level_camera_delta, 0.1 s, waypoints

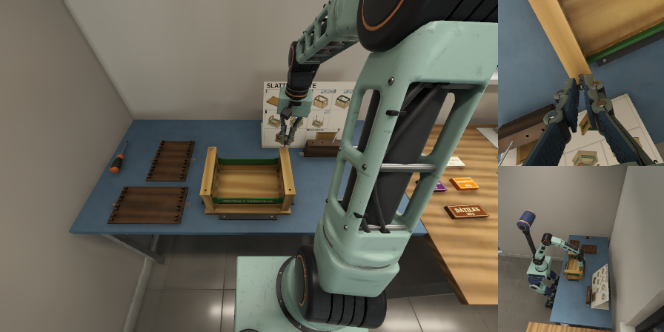R 135 486 495, 0 100 0, -98 0 18, 9. Base. Head 0 53. Camera 688, 0 79 61, 100 0 0

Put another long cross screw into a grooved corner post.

R500537500500501500491 B500500500 E504499
